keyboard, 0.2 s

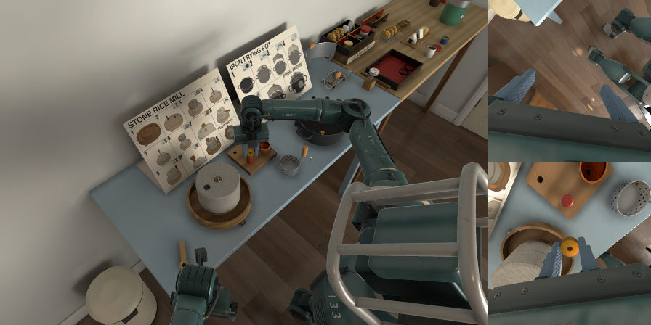R 31 875 704, 1 100 0, 99 -1 14, 28. L -78 799 172, 0 100 -1, 99 0 -14, 110. Base. Camera 1032, 1 80 60, 100 -1 0

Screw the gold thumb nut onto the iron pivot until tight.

R> a32 r13 s26 q14 x28
